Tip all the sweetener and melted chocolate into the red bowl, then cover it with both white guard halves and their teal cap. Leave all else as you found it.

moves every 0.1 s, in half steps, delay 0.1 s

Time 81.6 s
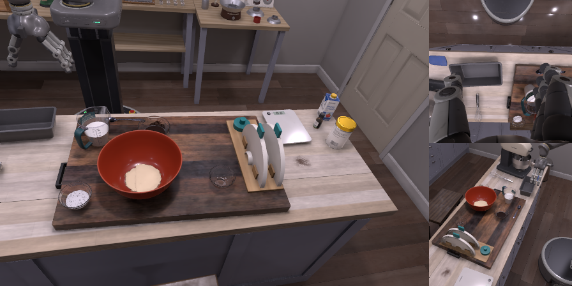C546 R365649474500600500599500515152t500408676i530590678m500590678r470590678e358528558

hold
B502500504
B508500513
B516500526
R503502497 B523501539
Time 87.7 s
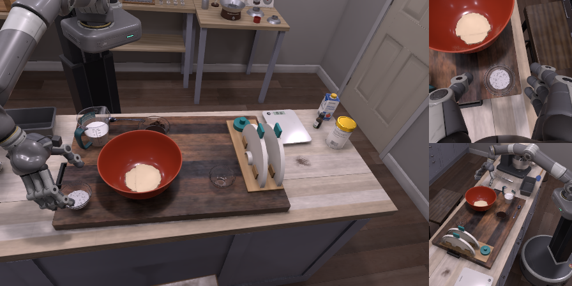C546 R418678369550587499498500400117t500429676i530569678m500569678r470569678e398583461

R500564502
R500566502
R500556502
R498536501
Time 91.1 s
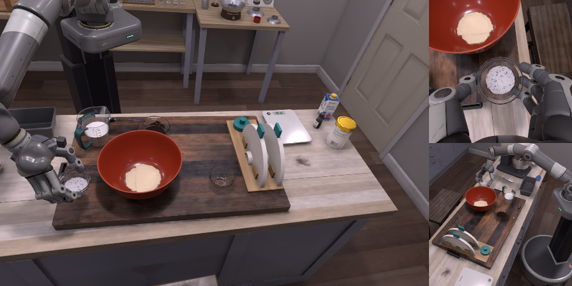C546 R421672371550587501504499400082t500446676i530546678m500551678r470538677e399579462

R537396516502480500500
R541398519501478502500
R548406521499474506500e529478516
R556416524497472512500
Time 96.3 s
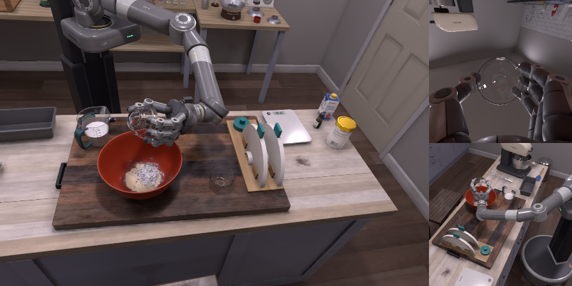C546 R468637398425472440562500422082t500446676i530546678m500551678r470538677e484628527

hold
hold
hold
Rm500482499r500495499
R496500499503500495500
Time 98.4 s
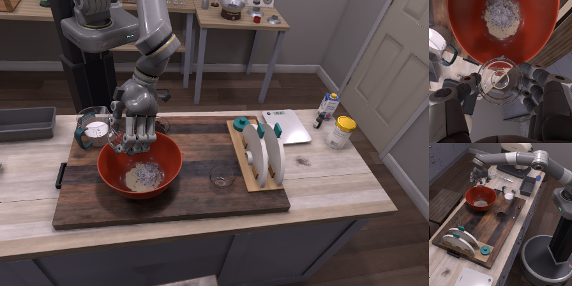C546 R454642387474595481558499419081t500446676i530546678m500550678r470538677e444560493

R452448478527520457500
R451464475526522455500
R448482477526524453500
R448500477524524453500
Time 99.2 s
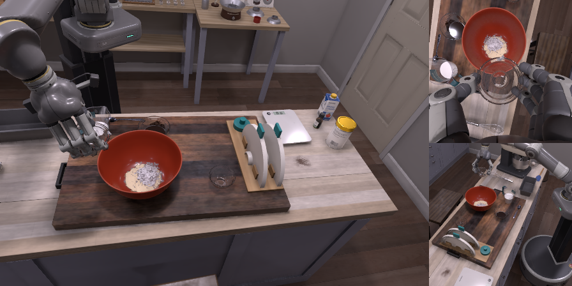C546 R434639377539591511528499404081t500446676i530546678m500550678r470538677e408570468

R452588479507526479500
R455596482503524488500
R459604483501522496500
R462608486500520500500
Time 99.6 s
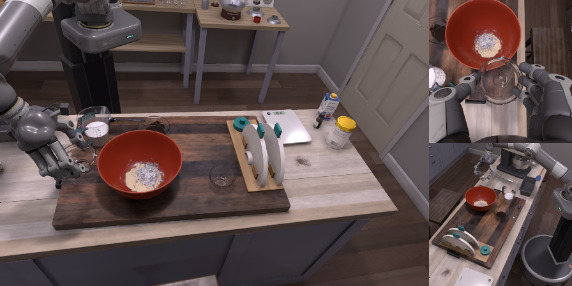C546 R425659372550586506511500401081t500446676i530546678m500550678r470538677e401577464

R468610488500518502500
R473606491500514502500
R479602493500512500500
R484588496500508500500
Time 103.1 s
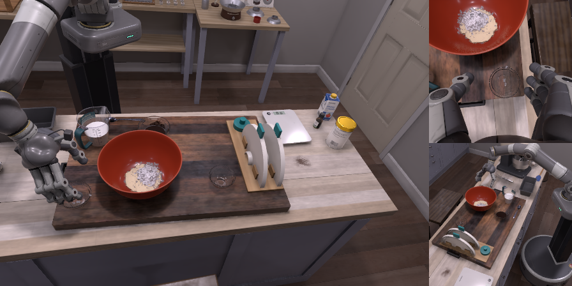C546 R422672377542591498507494400123t500427676i530573679m500573678r470573678e409567470

R557434585486470530500
R561444592485468533500t500494500i500502500
R564454597485466535500t500495499r500501500
R564468599485466535500t500497499
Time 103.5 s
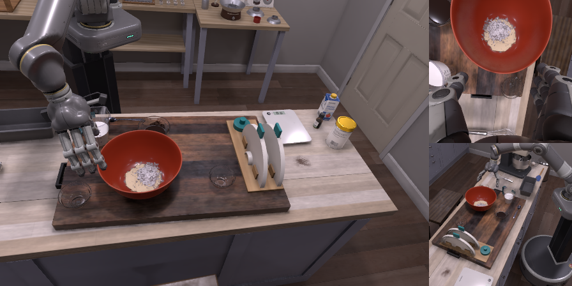C546 R434658396522597493531486406144t500416677i530583678m500584678r470583678e422547493

R564482599483466535500e524438599
R568496600482466537500e503446587
R567506602482466537500e501460577
R569520602482466537500e510474565
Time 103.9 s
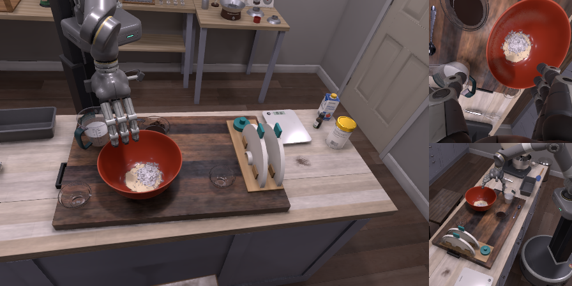C546 R447655417500598482557485419146t500414676i530583678m500584678r470584678e425535513

R568532600482466537500e520486551
R563546594483468535500e543502544
R556554587484470531500
R548554572487476526500
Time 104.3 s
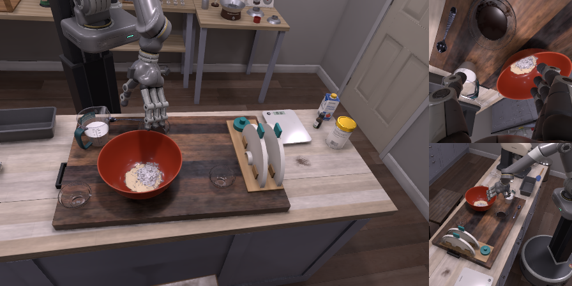C546 R460663438481592466577493437146t500414676i530583678m500584678r470584678e433534523

R536546554491482518500
R522536535495488511500
R512522519496494507500
R504510509
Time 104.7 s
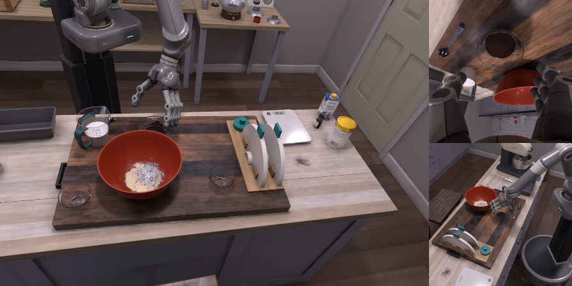C546 R467672449475587458585499447146t500414676i530583678m500584678r470584678e443538529

R501504504
hold
hold
R500508500500498500500
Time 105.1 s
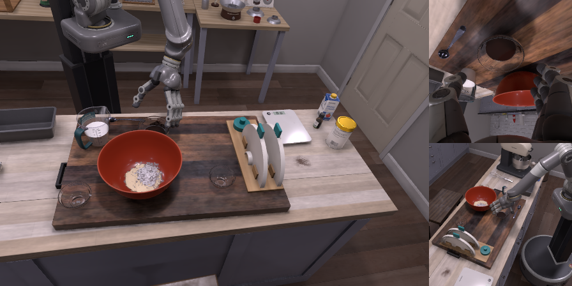C546 R467673449474587457585500448146t500414676i530583678m500584678r470584678e443539529

R500516500
R500532500
R500546500
R500556500502500500500
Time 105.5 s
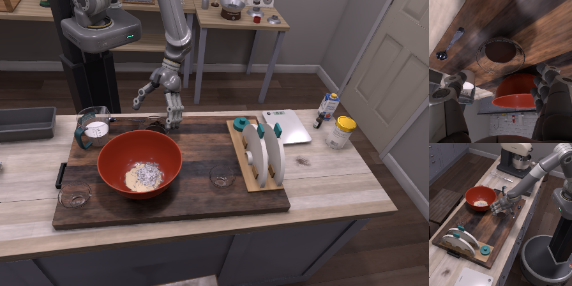C546 R467678449474586457586500448146t500414676i530583678m500584678r470584678e448542527

R500556500
R500548500
R500536500
R500522500
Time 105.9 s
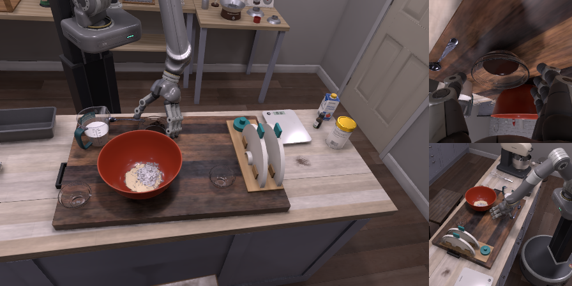C546 R467689449474587458585500448146t500414676i530583678m500584678r470584678e454549525

R500510500
hold
hold
Rt500505500i500496500m500496500r500496500
Rt500512500i500489500m500488500r500488500
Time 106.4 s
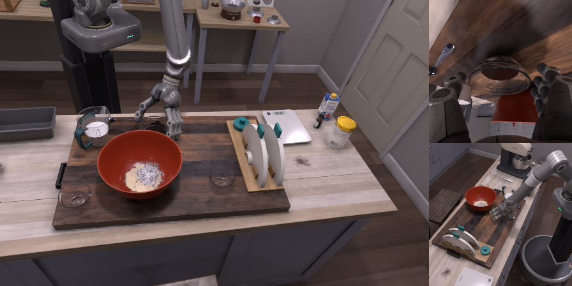C546 R467691449474587458586500448146t500415676i530583678m500584678r470584678e455549525

Rt500512500i500489500m500488500r500488500
Rt500509500i500489500m500489500r500489500
Rt500505500i500489500m500488500r500489500
Rt500504500i500489500m500488500r500488500
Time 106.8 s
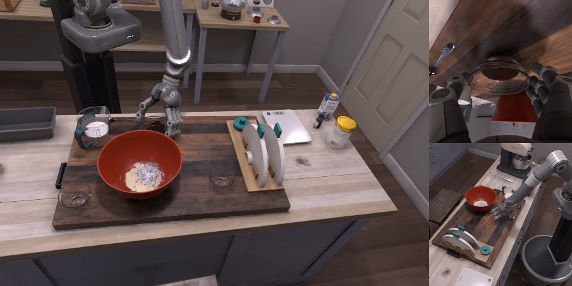C546 R467691449474587458586500448120t500427676i530570678m500570678r470570678e455549525

Rt500506500i500489500m500488500r500488500
Rt500497500i500501500m500499500r500501500
Rt500505501i500501500m500497500r500500501
Rt500514502i500497500m500493501r500496500
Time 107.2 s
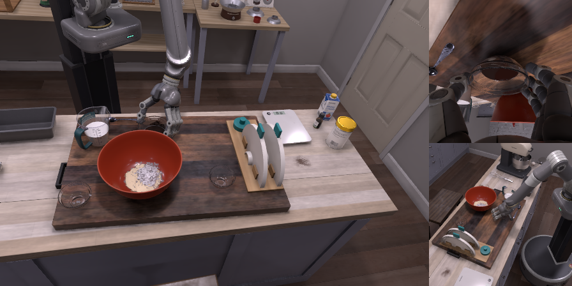C546 R467691449474587458586500448116t500426676i530563678m500565678r470563678e455549525

Rt500521502i500492500m500489501r500491500
Rr500491500
Rt500522500i500490500m500481500r500484500
Rm500480500
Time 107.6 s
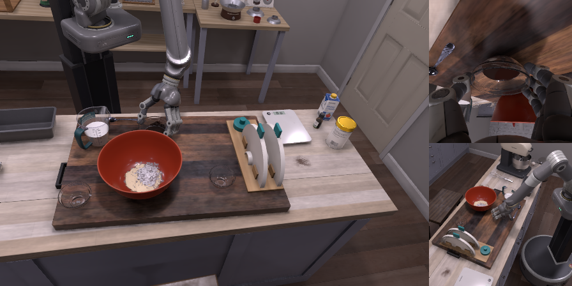C546 R467691449474587458586500448112t500431677i530554678m500566678r470563678e455549524

Rr500483500
Rm500480500
R500494502
R498484501
R495468505500502500500
R487452511498504500500
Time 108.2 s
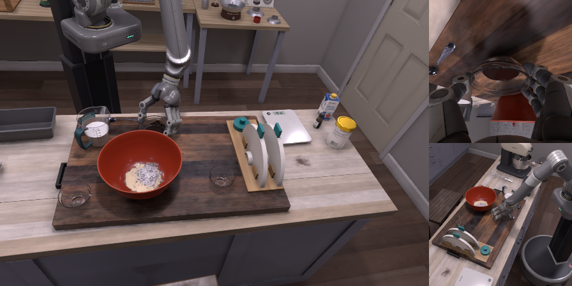C546 R467689450474587458586500448112t500431676i530553678m500566678r470562678e453547525

R477434519498510500500
R469420525500516500500
R464412522500524500500
R462410513502530500500
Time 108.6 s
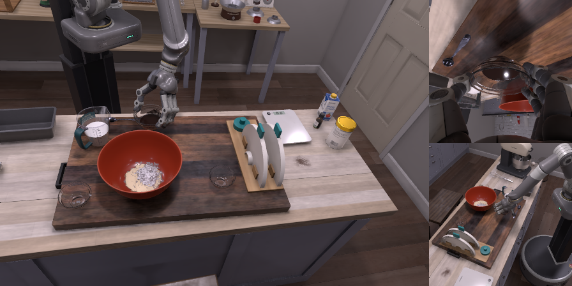C546 R461674454471587460580499441112t500430676i530553678m500566678r470562678e441536531

R473416491505534497500
R488426466505536495500
R506442437508534494500
R524458415509532490500
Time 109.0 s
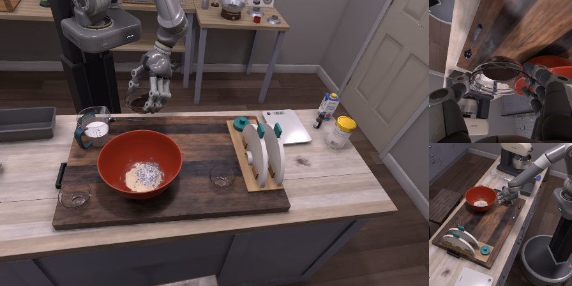C546 R457657450465589471563499422112t500430676i530553678m500566678r470562678e434533529

R535474402507526489500
R543488397507522489500
R547496396505518489500
R549502397503516488500
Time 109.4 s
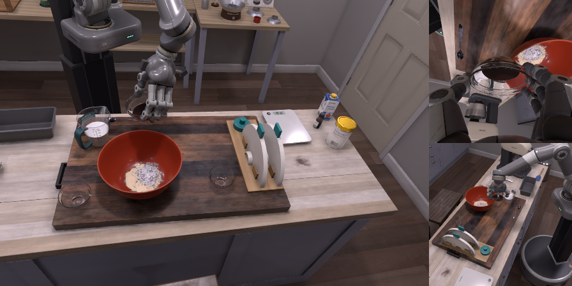C546 R465653430467593483547500411112t500430676i530553678m500566678r470562678e442544513

R548508401503514488500
R546512407502514490500
R539512419500512492500
R533512436500508492500
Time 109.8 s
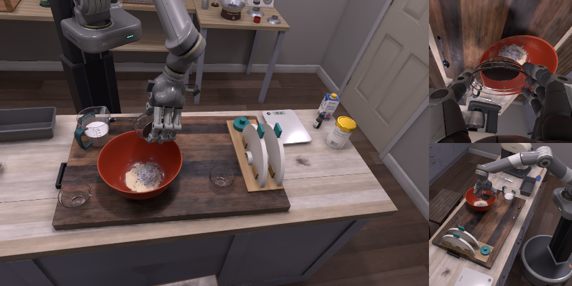C546 R476655409472596490536501407112t500430676i530553678m500566678r470562678e448562495

R521508458500504494500
R511506474499502498500
R507502489
hold
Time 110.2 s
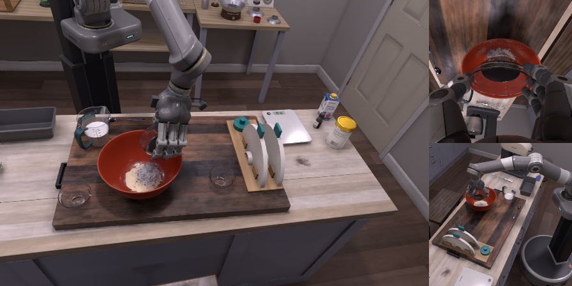C546 R480657400475596492533501406112t500430676i530553678m500566678r470562678e449570489

hold
hold
R498496500501500494500
R498494500502502490500
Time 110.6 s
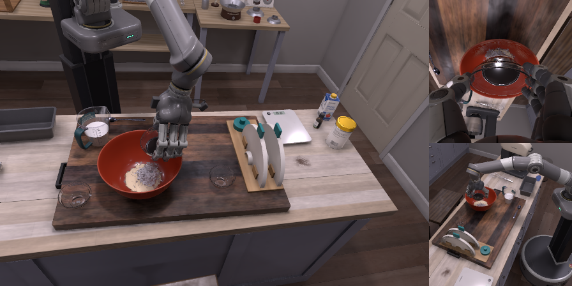C546 R480657400476597491533500406112t500430676i530553678m500566678r470562678e448569489

R495492497504502483500
R493492496508500475500
R488492497510500468500
R488492497511500466500
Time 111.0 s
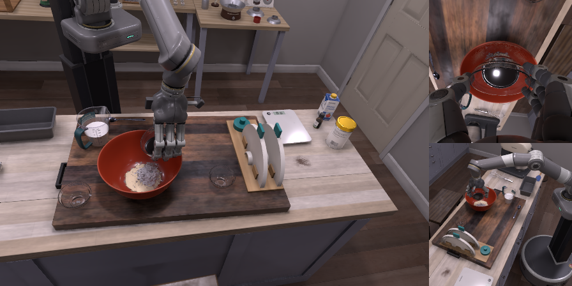C546 R480656400490599496532500405112t500430676i530553678m500566678r470562678e440564487

R490492498510500469500
R492494498509502473500
R492498498508502477500
R492498498507500481500
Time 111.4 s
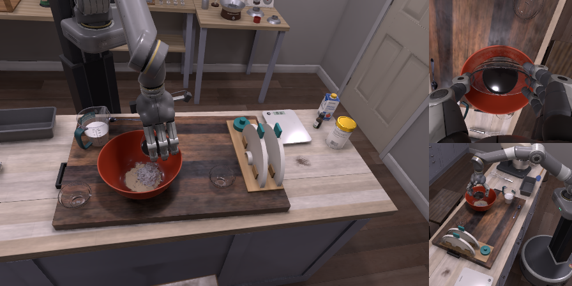C546 R478655399512599504532500405112t500430676i530553678m500566678r470562678e430560483

R494498499506500483500
R496498499504500484500
R496498499503500486500
R494498499505500487500
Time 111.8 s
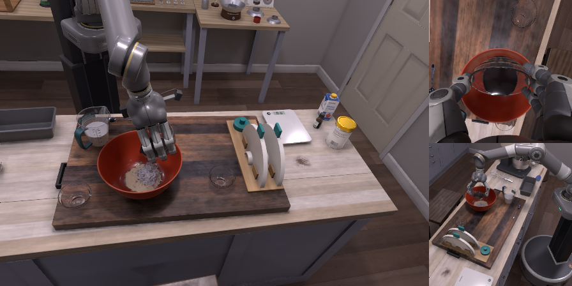C546 R478655399524597508532500405112t500430676i530553678m500566678r470562678e425559481

R496498499505500489500
R496498499503500488500
R496498501503500488500
R494498500503500488500
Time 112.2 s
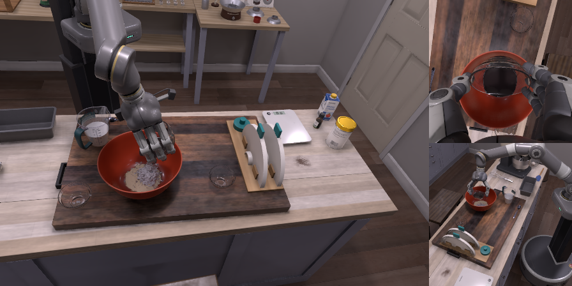C546 R477655399532594511532500405112t500430676i530553678m500566678r470562678e421560479

R496498499505500489500
R494498499505500489500
R496498499503500488500
R496498499503500488500
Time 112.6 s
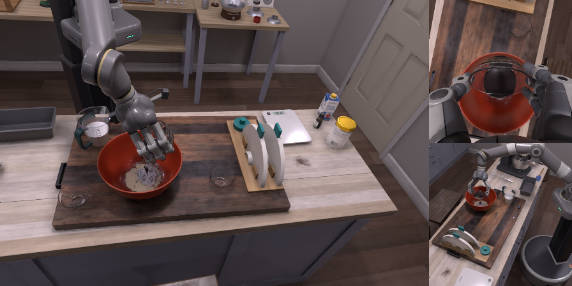C546 R476655399540591514532500405112t500430676i530553678m500566678r470562678e417560477

R496498499505500489500
R494498499505502489500
R494496499503500488500
R494494500503500488500
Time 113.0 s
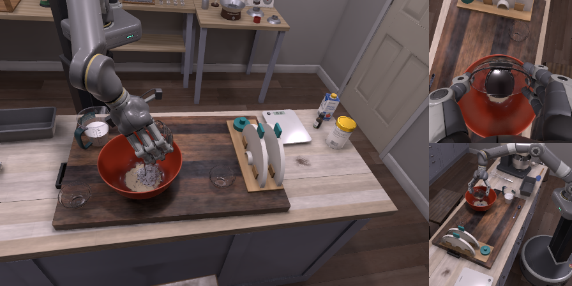C546 R475655398548586516532500405112t500430676i530553678m500566678r470562678e413561475

R494496500505500487500
R496498499505500487500
R493496496505500487500
R494494499504500484500
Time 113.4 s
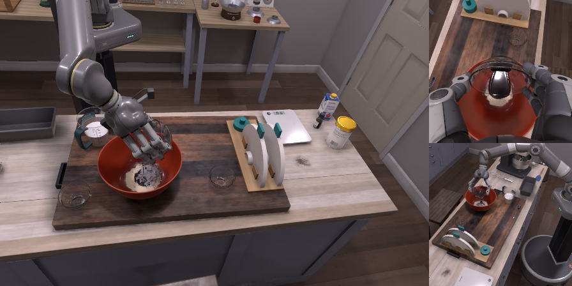C546 R475654398555581519532500405112t500430676i530553678m500566678r470562678e409563473

R492494498504500483500
R492494498507500481500
R490496498507500481500
R488496497507500479500
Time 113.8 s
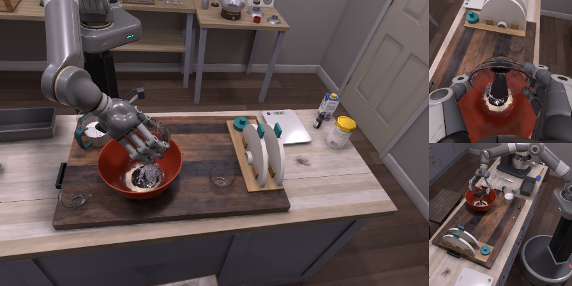C546 R473653398565572522532500405112t500430676i530553678m500566678r470562678e403566470

R488496497508500475500
R486498497509500471500
R484498496510500469500
R483498496512502468500
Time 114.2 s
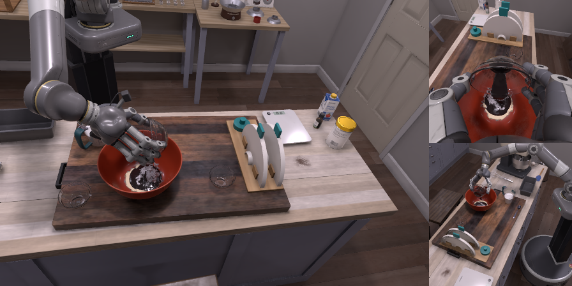C546 R471652397578557527532500405112t500430676i530553679m500566678r470562678e395573465

R481500495512500468500
R481500493511500466500
R481504493511500464500
R479504493511500466500
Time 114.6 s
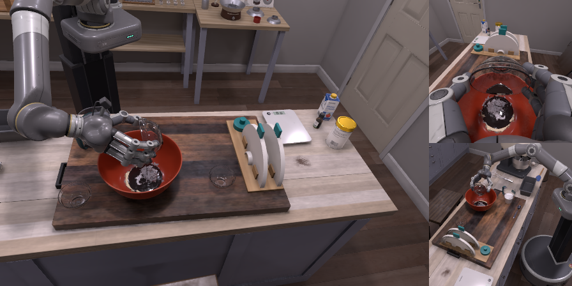C546 R467652396589534530532500405112t500430676i530553679m500566678r470562678e386586460

R481504495510500469500
R486504497509502473500
R490504498507502481500
R494502499505500489500
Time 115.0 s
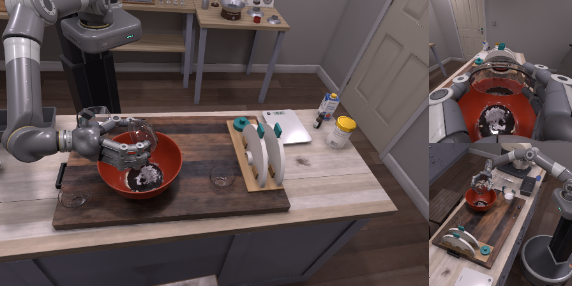C546 R463653394594512531532500405112t500430676i530553678m500566678r470562678e380597457

hold
hold
hold
hold
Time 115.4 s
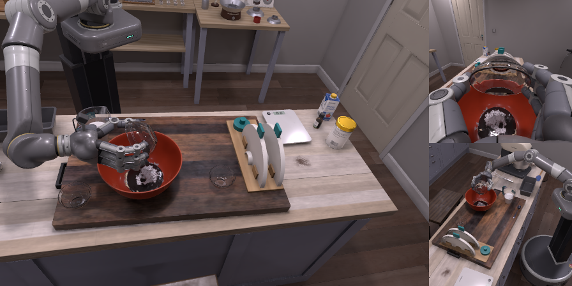C546 R463653394594508532532500405112t500430676i530553679m500566678r470562678e380599457

hold
hold
hold
hold
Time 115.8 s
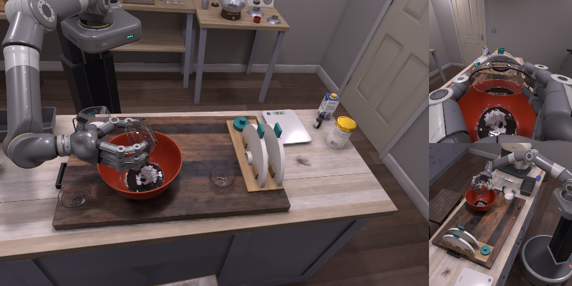C546 R463653394594508532532500405112t500430676i530553679m500566678r470562678e380599457

hold
hold
hold
hold
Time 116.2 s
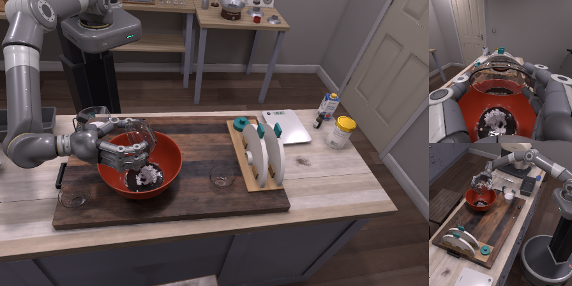C546 R463653394594508532532500405112t500430676i530553679m500566678r470562678e380599457

hold
hold
hold
hold
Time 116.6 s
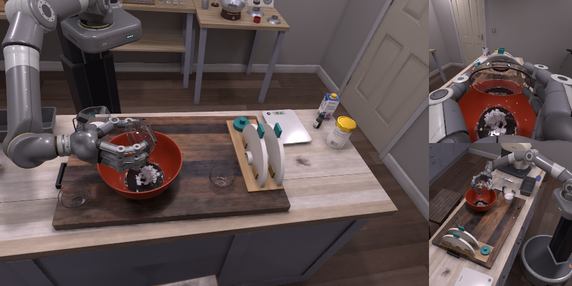C546 R463653394594508532532500405112t500430676i530553679m500566678r470562678e380599457

hold
hold
hold
hold
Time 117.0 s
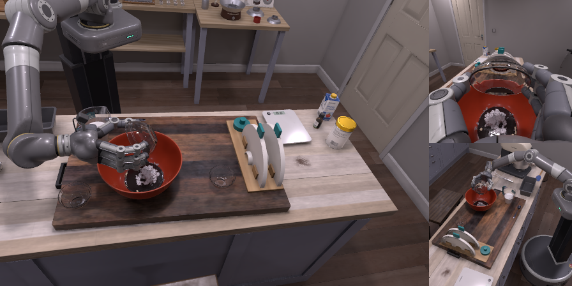C546 R463653394594508532532500405112t500430676i530553679m500566678r470562678e380599457

hold
hold
hold
hold
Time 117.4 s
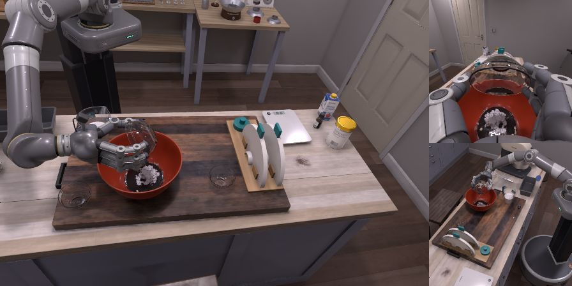C546 R463653394594508532532500405112t500430676i530553678m500566678r470562678e380599457

hold
hold
hold
hold
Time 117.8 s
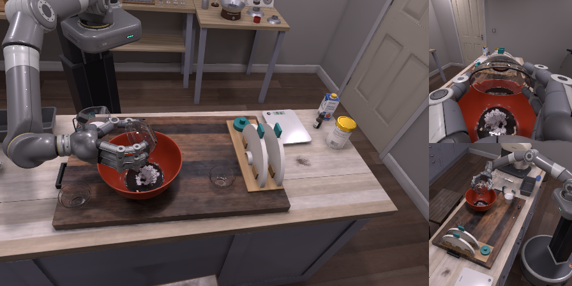C546 R463653394594508532532500405112t500430676i530553678m500566678r470562678e380599457

hold
hold
hold
hold
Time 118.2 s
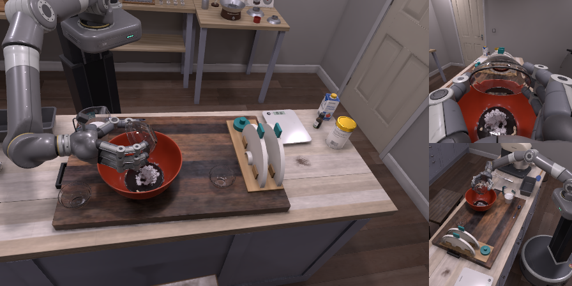C546 R463653394594508532532500405112t500430676i530553679m500566678r470562678e380599457

hold
hold
hold
hold
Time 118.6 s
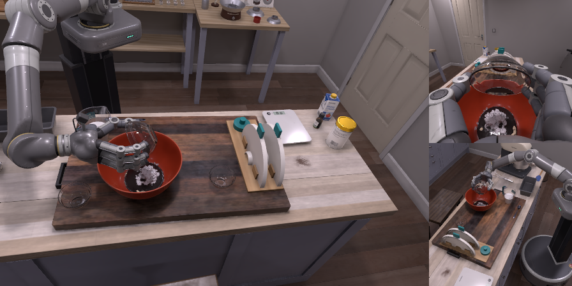C546 R463653394594508532532500405112t500430676i530553679m500566678r470562678e380599457

hold
hold
hold
hold
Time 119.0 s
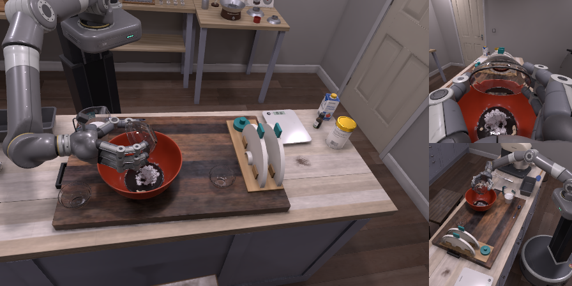C546 R463653394594508532532500405112t500430676i530553678m500566678r470562678e380599457

hold
hold
hold
hold
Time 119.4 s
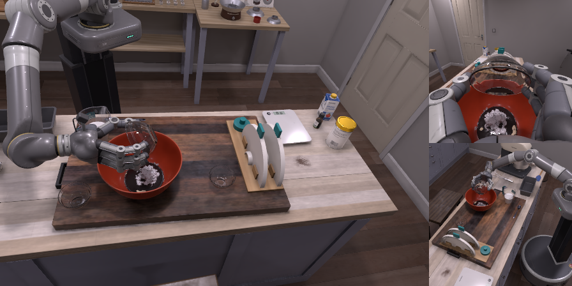C546 R463653394594508532532500405112t500430676i530553679m500566678r470562678e380599457

hold
hold
hold
hold
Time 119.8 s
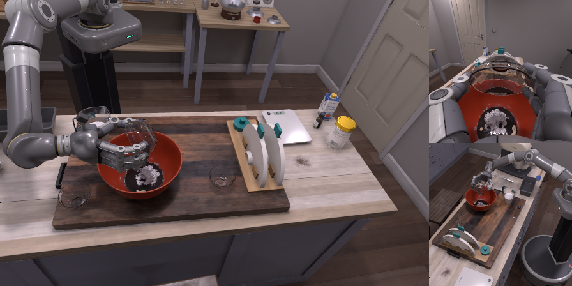C546 R463653394594508532532500405112t500430676i530553679m500566678r470562678e380599457

hold
hold
hold
hold
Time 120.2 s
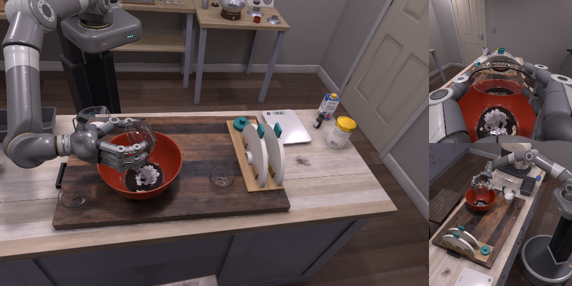C546 R463653394594508532532500405112t500430676i530553679m500566678r470562678e380599457

hold
hold
hold
hold
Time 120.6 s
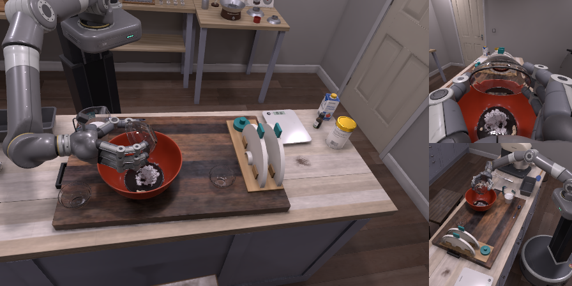C546 R463653394594508532532500405112t500430676i530553679m500566678r470562678e380599457

hold
hold
hold
hold
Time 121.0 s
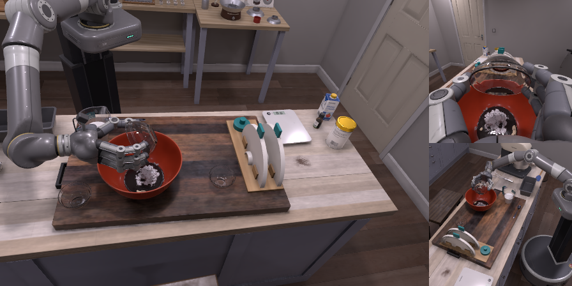C546 R463653394594508532532500405112t500430676i530553679m500566678r470562678e380599457

hold
hold
hold
hold
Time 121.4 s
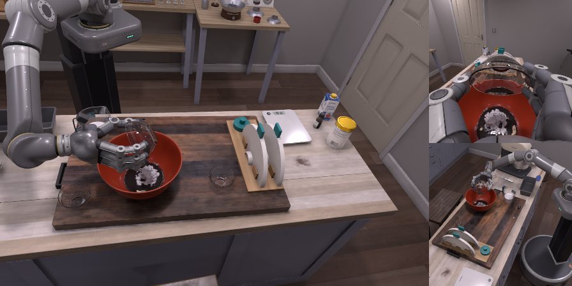C546 R463653394594508532532500405112t500430676i530553679m500566678r470562678e380599457

hold
hold
hold
hold
